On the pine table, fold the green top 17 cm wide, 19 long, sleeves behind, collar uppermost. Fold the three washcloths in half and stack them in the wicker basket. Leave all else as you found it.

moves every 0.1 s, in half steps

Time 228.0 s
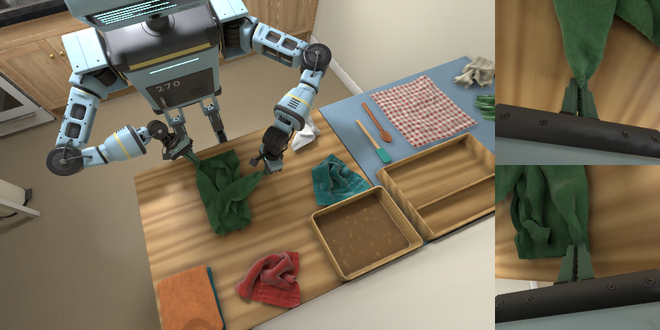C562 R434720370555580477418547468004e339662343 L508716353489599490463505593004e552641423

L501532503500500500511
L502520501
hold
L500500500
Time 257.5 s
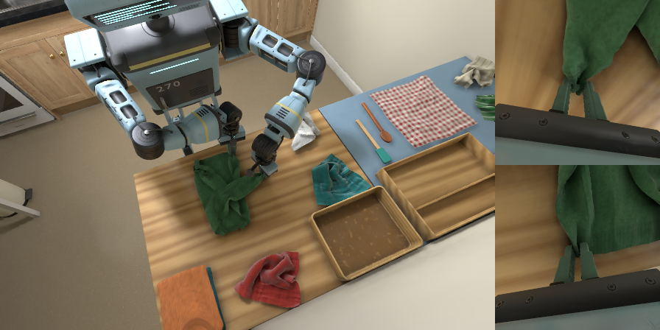C562 R471722383494598479408486464010e412651352 L505722355500600500442500582020e546641414

R498500499500500500497 L500500500500500500490
L500500500500500500494
hold
hold
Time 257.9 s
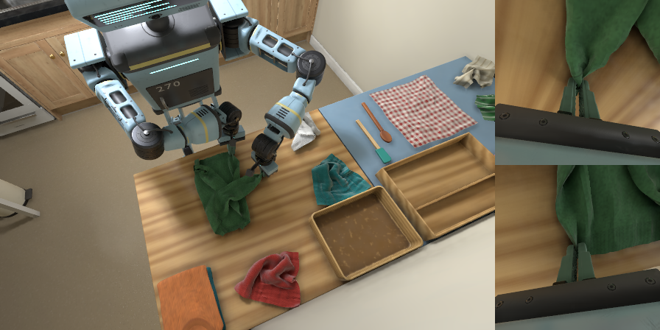C562 R470722383494598479408486464005e412651352 L505722355500600500442500582007e546641415

R500500500500500500495 L500500500500500500495
hold
hold
hold
R498494499503500493500 L496484500499498504500
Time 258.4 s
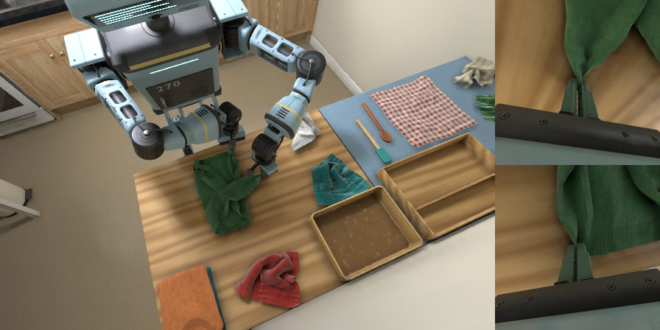C562 R470722383494598479408486464002e411651352 L505722355500600500442500582004e546641415

R494486498506500485500 L494466500497496507500
R493482495507500481500 L492456499497496507500
R493482497507500481500 L489458500497496507500
R487484495508500480500e452494470 L487462501497492507500
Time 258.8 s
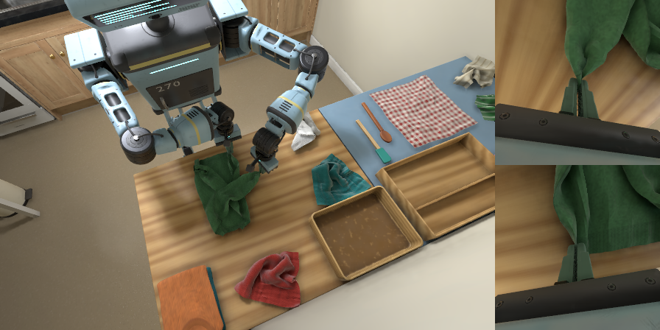C562 R469720382504598483407497463002e404651347 L503715355495600498440499580004e549638417

R483484493510500476500e440496467 L485466500499490508500
R480486492510500474500e431502468 L482470502500492506500
R478486491510500474500 L482470502498492506500
R476492490510500474500 L480468501498490506500
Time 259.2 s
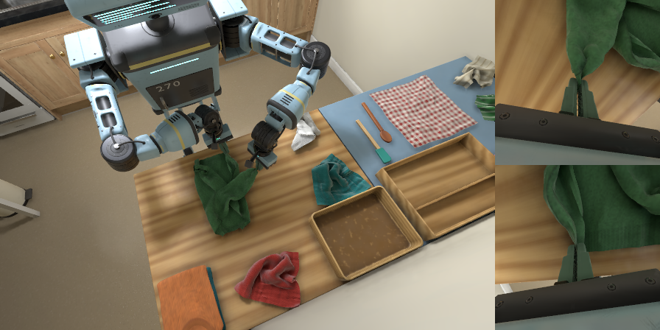C562 R466716381521597490408516464002e390651340 L500708356490599496436497577004e550635419

R476496490509500471500 L482470502500490506500
R473500492510500470500 L484480502500492504500
R471500491509500471500 L486490503500492504500
R473504492508502473500 L487494506501492503500
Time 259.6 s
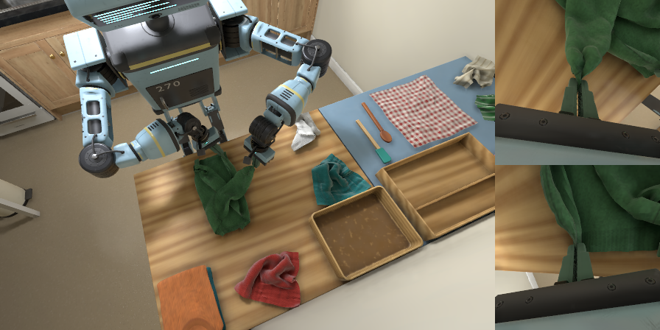C562 R459715378544590497415540466002e372656337 L496703356487599495430494572004e550634419

R477508493507502477500 L489494506501492503500
R479510494507500477500e431520507 L489494506501492503500
R479510494506500479500 L487494506501492503500
R481512493507502483500 L488494504499494502500
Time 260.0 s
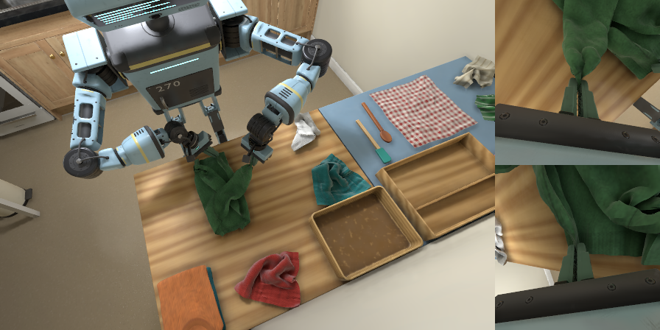C562 R455717377558581501423556469002e356660339 L493701358485599495426493567004e550634419

R487512495505500487500 L488494504499494502500
R489510496504500489500 L489494506501492503500
R489510496504500489500 L490494504501492503500
R492506499 L493496501
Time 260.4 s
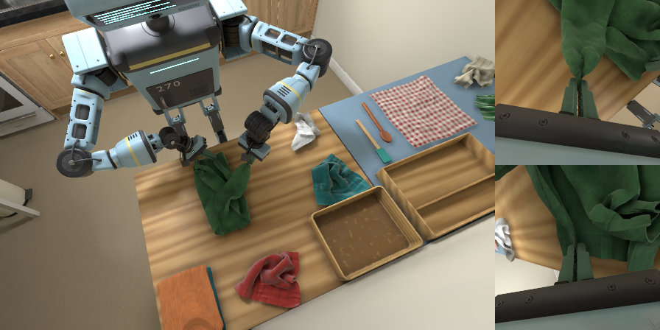C562 R452719376565576504428564472002e347664341 L491700359484598494423491563004e550634419

hold
hold
hold
L478502511500490504500e499496497
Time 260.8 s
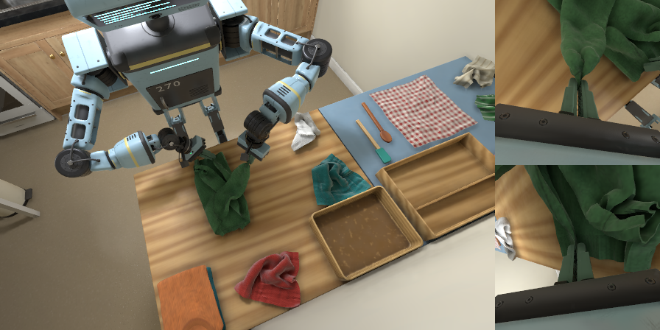C562 R452720376566575504429564472002e346664341 L490700359484598494423491563004e550634419

L456502519501480509500
R500500500 L445502524501476509500
L445504524502478512500
L448512518501478513500
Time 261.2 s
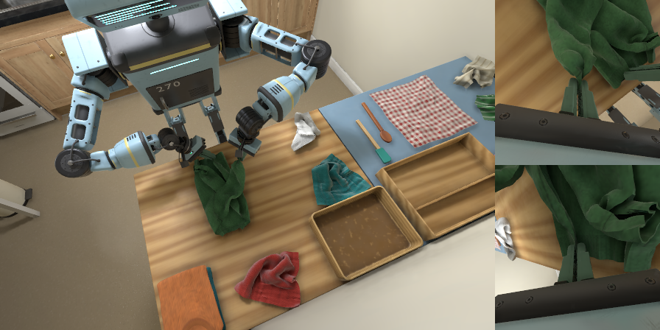C562 R451720376566575504429564472002e346664341 L480701363478597491415485550004e549634418

L449516514502478516500
L448520512502476516500
L449520510500478515500
L457526506501480513500
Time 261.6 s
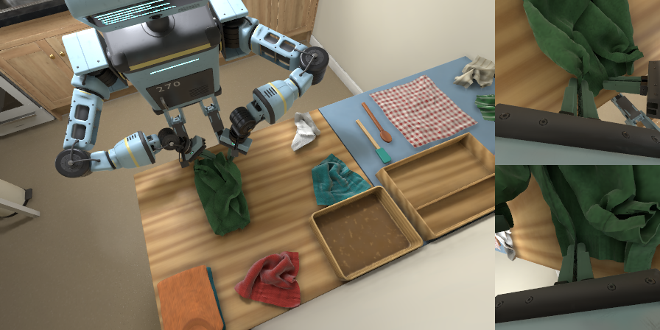C562 R452720376566575504429564472002e346664341 L469705366469594488410475535004e548640417

L464530505502482512500e490522492
L468532505502482512500
L471532503502484512500
L480532503503488508500
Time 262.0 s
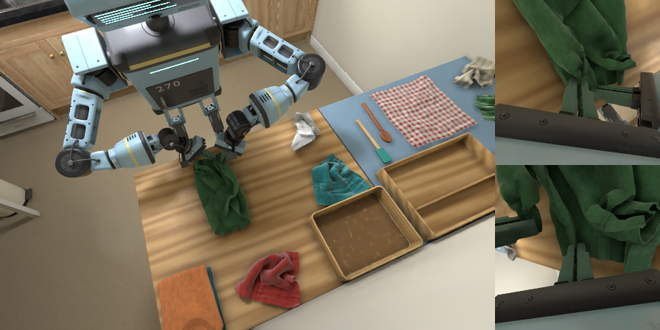C562 R452720376566575504429564472002e346664341 L462711367463592485409467523004e546645415

L489528500502492505500
L493526501501494503500
L493524501501496503500
L496516500
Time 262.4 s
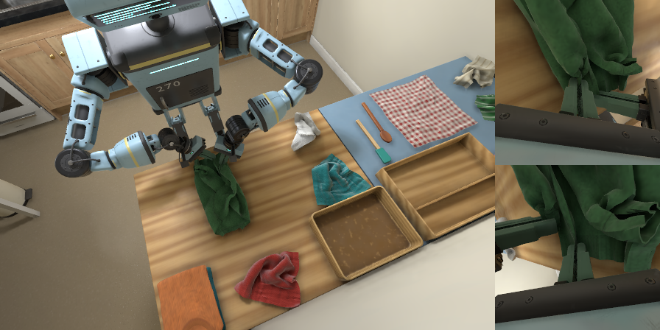C562 R452720376566575504429564472002e346664341 L460717367461591485409464519004e545650415

hold
hold
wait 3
R500500500500500500512
hold
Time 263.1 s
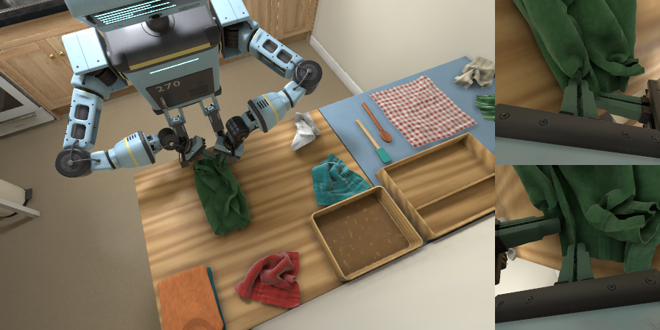C562 R452720376566575504429564472006e346664341 L460718367461591485409463518004e545650415

hold
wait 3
R498498499
R488486497
R476470495
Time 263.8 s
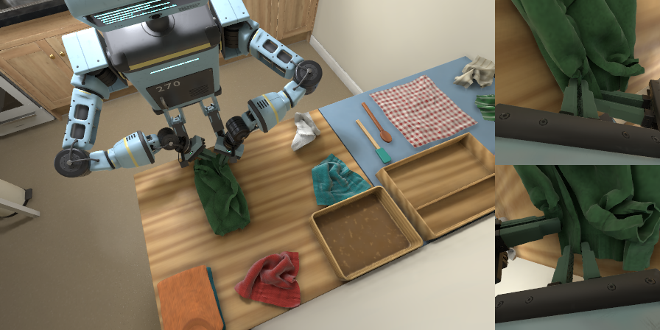C562 R451719376566575504429564472014e345663341 L460718367461591485409463518004e545650415

R472464489493494506500
R476466484489486513504e503436477
R480468481486482518500
R482468480486482518506 L500500500500498500500
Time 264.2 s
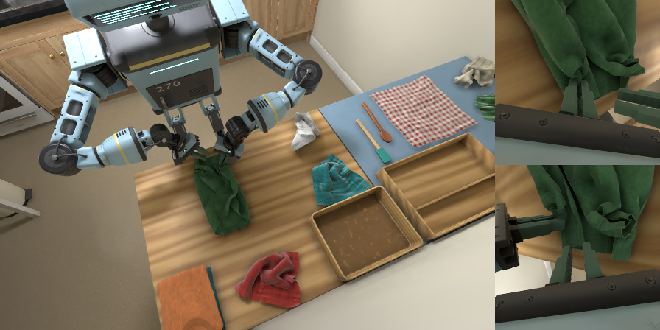C562 R445711373560580504427556462018e344651337 L460718367461591485409463518004e545650415

R481474471485478516500 L497500503503494499500
R479484460486474514500 L493500508506492496500
R478486453486472514500 L490500509506490496500
R478488453486472514505 L489502511507490494500
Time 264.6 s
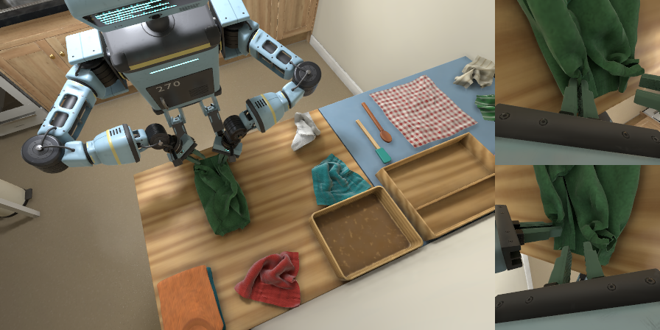C562 R441707365550587505430543443020e344638335 L458718368463592485407465513004e544650414

R480486453487470512500 L490502513507488494500
R481488451487470512500e496450500 L490502513507488494500
R479486451487472512500 L490502513507490494500
R478486453486472514505 L490502513507490492500
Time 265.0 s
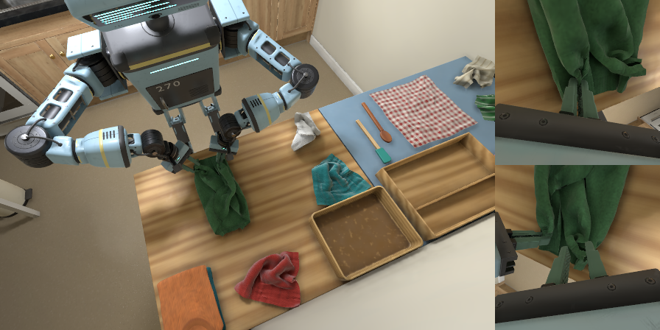C562 R436704354541591505441531425025e342628336 L456718371469594487405469503004e542651411

R478488453486470514500
R481488450487470512500
R494490444485470511500 L500500500
R510492437484470509505
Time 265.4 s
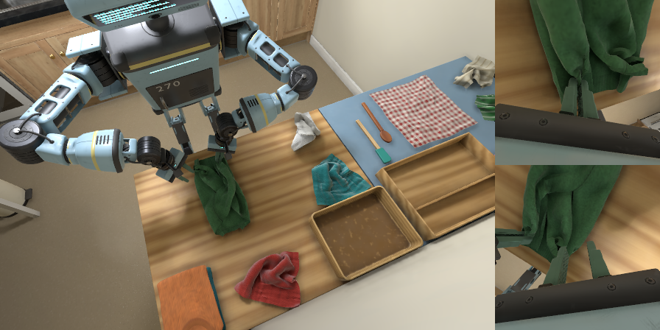C562 R433701343531595503457517412030e343624336 L455718372471595488404471500004e540651410

R518496434486468507500e530488495
R518498432487468506503
R521496431485470505500
R518496432484470507503
